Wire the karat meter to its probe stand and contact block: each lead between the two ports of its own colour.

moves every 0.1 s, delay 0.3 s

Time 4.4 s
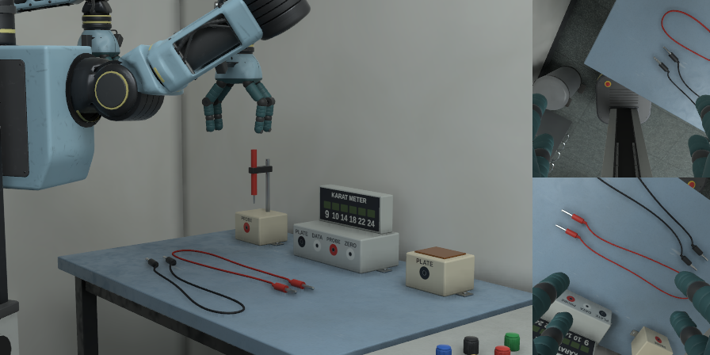C508 R487534666500600500407500536078t519454630i519548631m481548631r481452631e502481591 L412522707501600500593500464112t519566631i519434631m481434631r481566631e336481706

Rt500508493i500490489m500490489r500510489
Rt500508496i500492493m500492493r500508493
Rt500503498i500492496m500492496r500508496 L498500499500499500500
Rt500504499i500497498m500497498r500503498
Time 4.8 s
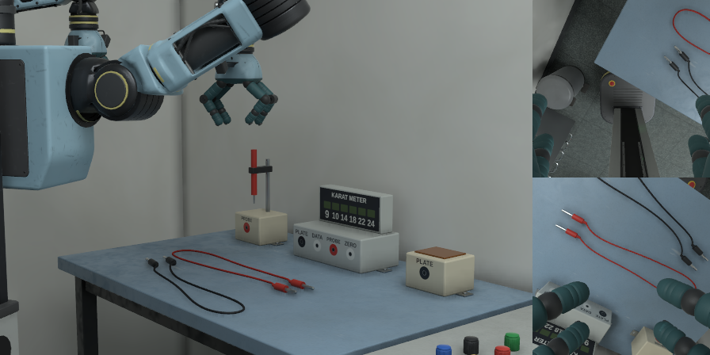C508 R487534666500600500407500536040t519473611i519529614m481529614r481471614e502481591 L406522709500600500593500464112t519566631i519434631m481434631r481566631e331482707

Rt500502500i500496499m500496499r500504499
Rt500504498i500494497m500494497r500506497
Rt500501500i500497500m500497500r500503500 L499499499
Rt500505498i500493497m500493497r500507497
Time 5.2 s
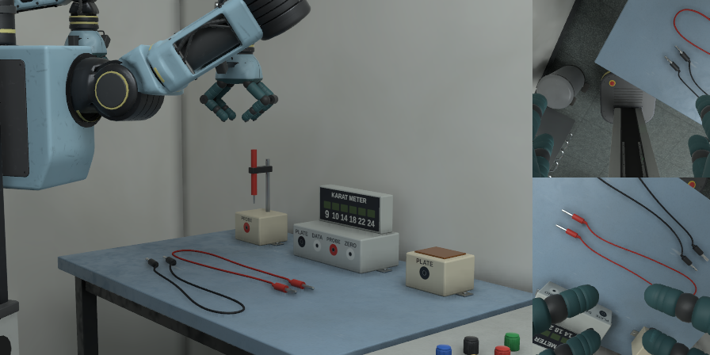C508 R487534666500600500407500536028t519478609i519522609m481522609r481478609e502481591 L406522709500600500593500464112t519566631i519434631m481434631r481566631e331482707

R498499498t500499501i500501501m500501501r500499501 L498498499
R497499498
Ri500503502m500503502r500497502
R498499499t500499501
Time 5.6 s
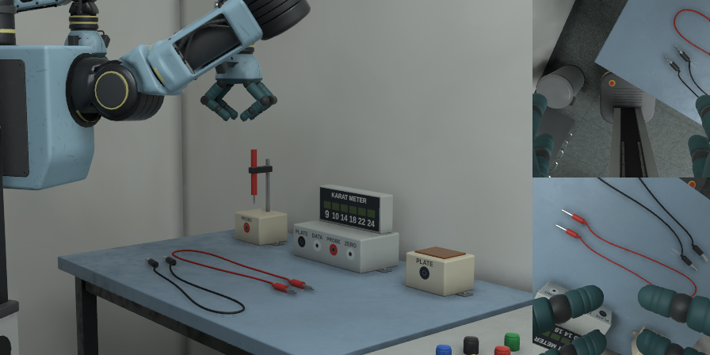C508 R487534666500600500407500536018t519483607i519517607m481517607r481483607e502481590 L406522708500600500593500464112t519566631i519434631m481434631r481566631e331482707

hold
hold
R498499500
R493501501501500503500
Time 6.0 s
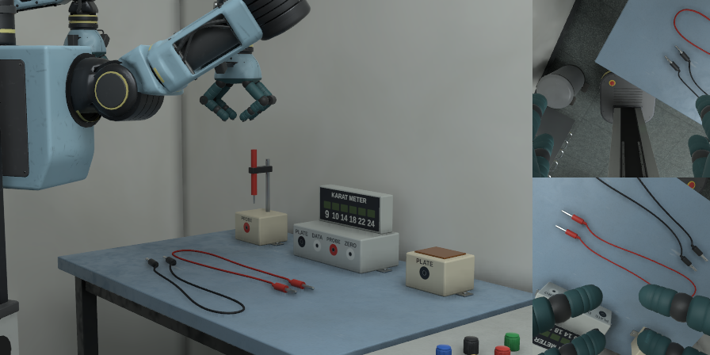C508 R487534665500600500407500536023t519480609i519519609m481519609r481481609e502481590 L406522708500600500593500464112t519566631i519434631m481434631r481566631e330481707

R484504504503500509500e500500500
R473507507505501517500e501502499
R462507512508503525500e501502498
R452503518511506533500e502504497
R446496525514510540500e502505497
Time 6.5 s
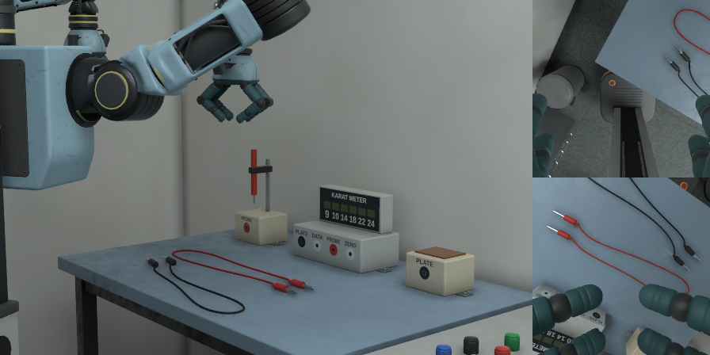C508 R482536667491600502407491537023t519480609i519519609m481519609r481481609e502481590 L406522708500600500593500464112t519566631i519434631m481434631r481566631e330481707

R446487533516516545500e503508496
R454477543517525549500e503509495
R470469552517535551500e504510494
R495467560515546551500e504511493
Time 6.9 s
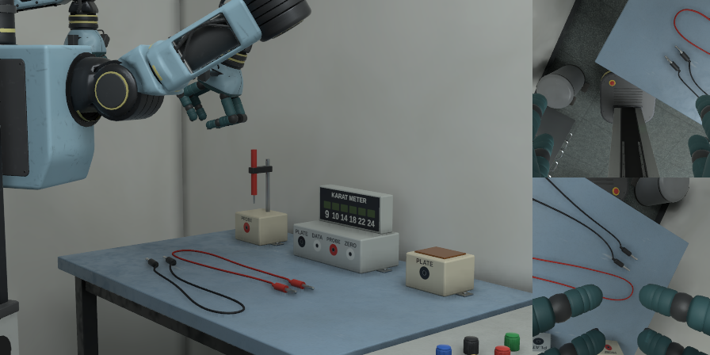C508 R465535675453586518424450541023t519480609i519519609m481519609r481481609e502482589 L406522708500600500593500464112t519566631i519434631m481434631r481566631e330481707

R526473563511556549500e504512492
R558491558503565546500e504513492
R585518545493571541500e504514492
R600551522480574537500e504514492
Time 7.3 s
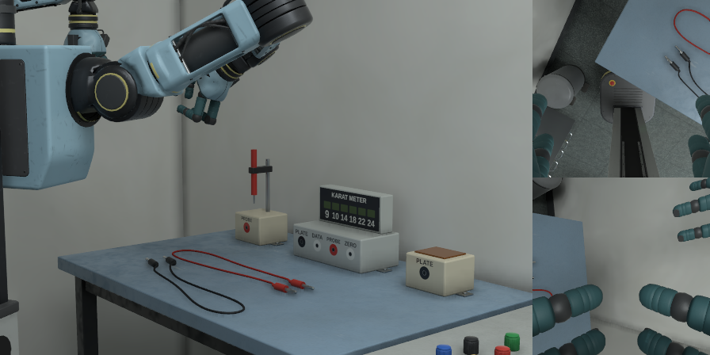C508 R457526692431550552478416550023t519481609i519519609m481519609r481481609e503484588 L406522708500600500593500464112t519566631i519434631m481434631r481566631e330481707

R601584491468573533500e504515491
R588604460458569530500e503513493
R567601442453557525500e505518493
R542574442456537515500e505520494
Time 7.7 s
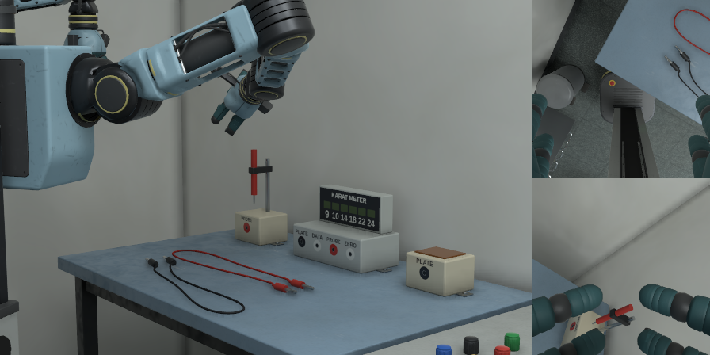C508 R491536707481536591565435540023t519481609i519519609m481519609r481481609e504489585 L406522709500600500593500464112t519566631i519434631m481434631r481566631e330482707

R526545446459516503500e504517494
R518528441459499495500e501511493 L498500499
R513519434458489495500e498504491
R504513431460484499500e497502491
